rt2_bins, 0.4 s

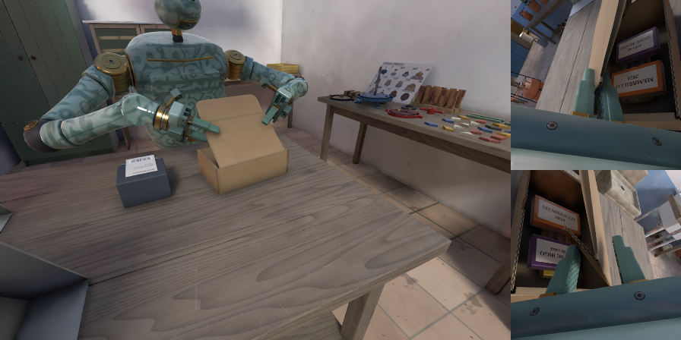R 555 -67 142, 48 80 -37, 61 0 80, 40. L 563 108 148, 41 -84 -36, -62 4 -78, 6. Base. Camera 1139 -308 365, -73 48 -48, 55 83 -1

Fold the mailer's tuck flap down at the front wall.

0 124 83 140 129 130 126 163 128 128 128 128 128 128 255 128 128 128
